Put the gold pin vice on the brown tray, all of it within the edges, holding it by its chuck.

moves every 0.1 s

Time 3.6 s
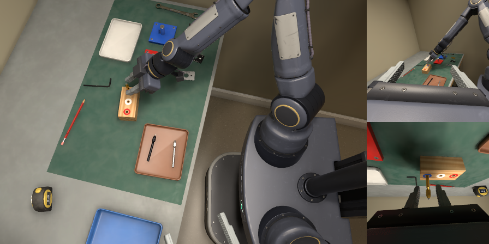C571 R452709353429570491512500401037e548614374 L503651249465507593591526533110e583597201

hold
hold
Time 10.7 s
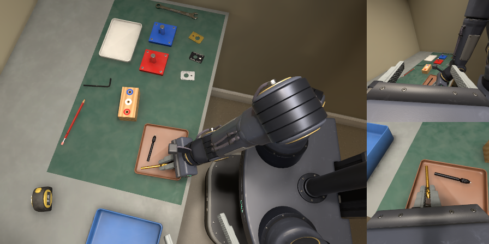C571 R480725292432573491486500599010e540607293 L503651249465507593591526533110e583597201

hold
hold
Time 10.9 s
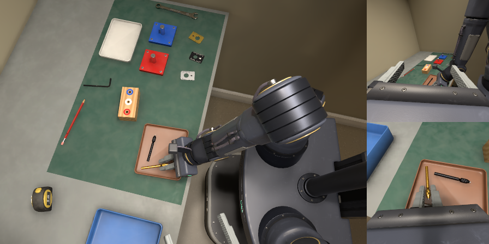C571 R480725292432573491486500599020e540607293 L503651249465507593591526533110e583597201

hold
R501496500
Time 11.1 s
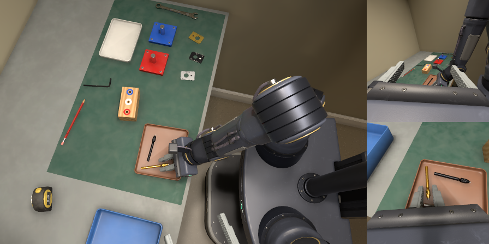C571 R480725292432573491486500599020e540607293 L503651249465507593591526533110e583597201

R501488500
R502477501500500500513
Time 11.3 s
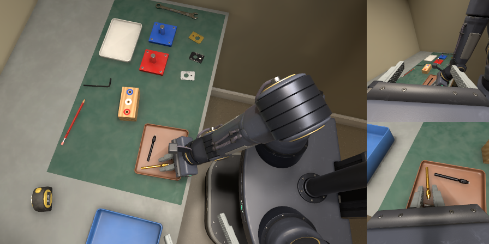C571 R480723292432573491486500599020e542605294 L502651249465507593591526533110e583597201

R503467502
R506463501500500500522
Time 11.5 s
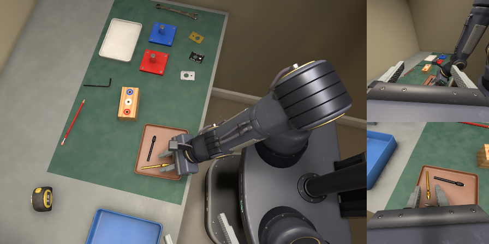C571 R480716292432573491486500599033e550600299 L503651249465507593591526533110e583597201

R509466501
R509472501
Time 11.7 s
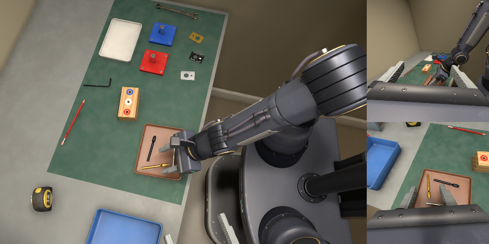C571 R482708292433573491486500599055e560597302 L503651249465507593591526533110e583597201

R506482502
R503489501
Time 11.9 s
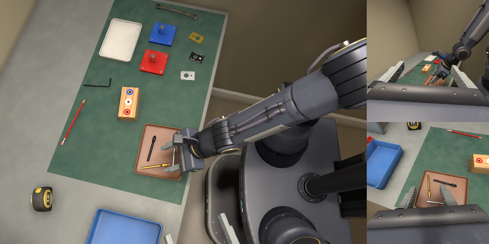C571 R484704293433573491486500599055e566596304 L503651249465507593591526533110e583597201

hold
hold
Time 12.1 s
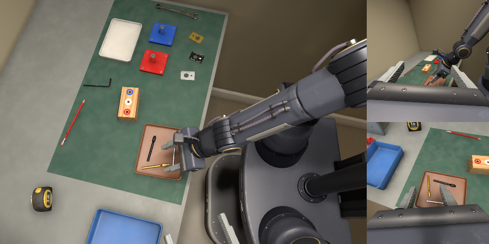C571 R484702293433573491486500599055e568595304 L503651249465507593591526533110e583597201

R501500501
hold
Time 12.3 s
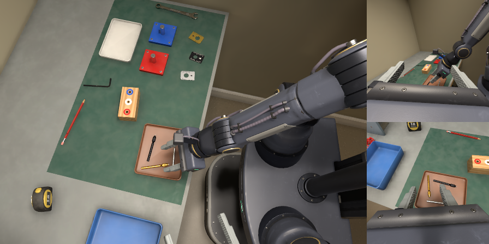C571 R484703293432573491486500599055e568595304 L503651249465507593591526533110e583597201

hold
hold
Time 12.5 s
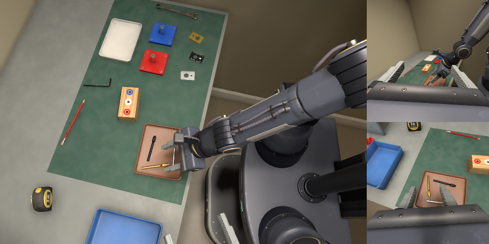C571 R484703293432573491486500599055e568595304 L503651249465507593591526533110e583597201

hold
hold
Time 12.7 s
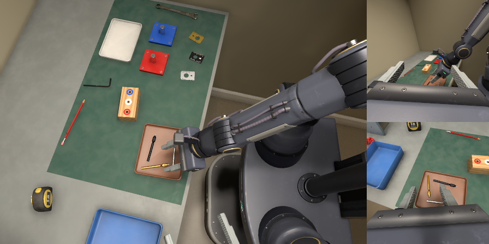C571 R484703293432573491486500599055e568595304 L503651249465507593591526533110e583597201

hold
hold
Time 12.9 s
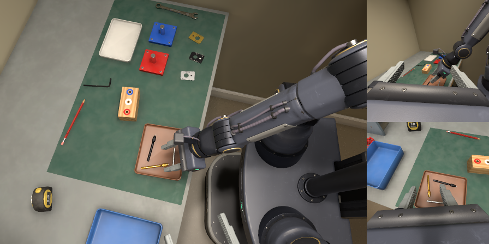C571 R484703293432573491486500599055e568595304 L503651249465507593591526533110e583597201

done
